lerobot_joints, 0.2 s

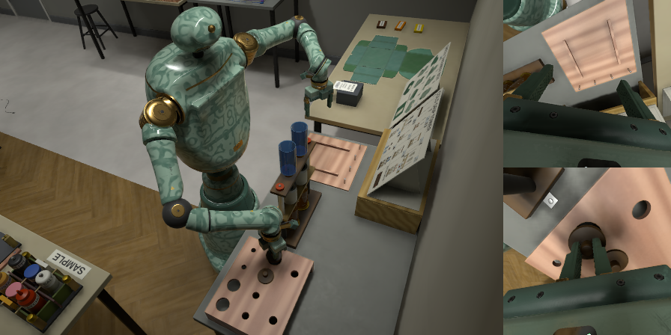R joints 52 41 -75 84 -146 88 132, 455 -252 99, 0 0 -100, 91 -41 0, 18. L joints 65 81 -72 130 111 -102 -128, 329 347 295, 0 0 -100, 49 87 0, 100. Torso joints 397. Base. Camera 866 -772 1234, -46 53 -72, 82 56 -11
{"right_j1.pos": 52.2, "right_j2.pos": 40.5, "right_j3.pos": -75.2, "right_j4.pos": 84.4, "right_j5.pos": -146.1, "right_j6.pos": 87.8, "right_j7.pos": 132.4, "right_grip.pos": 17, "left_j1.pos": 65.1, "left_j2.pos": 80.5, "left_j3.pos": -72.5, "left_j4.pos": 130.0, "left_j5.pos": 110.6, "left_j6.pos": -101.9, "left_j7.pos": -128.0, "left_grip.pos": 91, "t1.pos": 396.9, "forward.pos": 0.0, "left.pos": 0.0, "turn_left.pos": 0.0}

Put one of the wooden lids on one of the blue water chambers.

{"right_j1.pos": 56.8, "right_j2.pos": 44.0, "right_j3.pos": -75.1, "right_j4.pos": 91.7, "right_j5.pos": -145.3, "right_j6.pos": 94.6, "right_j7.pos": 132.3, "right_grip.pos": 0, "left_j1.pos": 65.1, "left_j2.pos": 80.5, "left_j3.pos": -72.5, "left_j4.pos": 130.0, "left_j5.pos": 110.6, "left_j6.pos": -101.9, "left_j7.pos": -128.1, "left_grip.pos": 91, "t1.pos": 397.0, "forward.pos": 0.0, "left.pos": 0.1, "turn_left.pos": 0.0}
